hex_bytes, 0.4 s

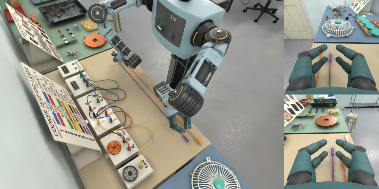R -129 840 962, -51 42 75, 83 1 56, 20, tips 18 -19 131, 19 18 131, -19 19 131, -19 -18 131. L 240 833 426, 52 42 -74, -82 0 -57, 20, tips 18 18 131, 19 -18 131, -19 -18 131, -19 19 131. Base. Camera 912, 3 80 60, 100 -4 0

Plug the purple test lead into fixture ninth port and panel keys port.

7BA8198267F5812805D168008008008008008008008008008008008007A27DE839800800800D2A800800800800800800800800800800800800800800800
